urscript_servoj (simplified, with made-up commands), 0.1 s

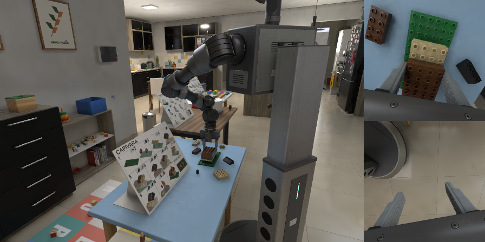R joints 65 66 -121 130 -50 -39 -89, 241 -380 141, 0 0 -100, 78 -63 0, 74. L joints 64 16 -121 108 -59 -36 -50, 313 138 70, 1 0 -100, -76 -65 0, 62. Torso joints 888. Base. Camera -670 796 619, 86 -41 -30, -44 -90 -3
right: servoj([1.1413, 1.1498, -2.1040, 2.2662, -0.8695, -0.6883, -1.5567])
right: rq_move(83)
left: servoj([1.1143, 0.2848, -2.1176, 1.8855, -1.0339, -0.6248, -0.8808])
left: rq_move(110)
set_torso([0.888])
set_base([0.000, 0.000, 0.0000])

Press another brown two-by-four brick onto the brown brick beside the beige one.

right: servoj([1.1415, 1.1488, -2.1039, 2.2652, -0.8698, -0.6879, -1.5560])
left: servoj([1.1119, 0.2833, -2.1175, 1.8782, -1.0316, -0.6223, -0.8846])
left: rq_move(133)
set_base([0.000, 0.000, 0.0001])
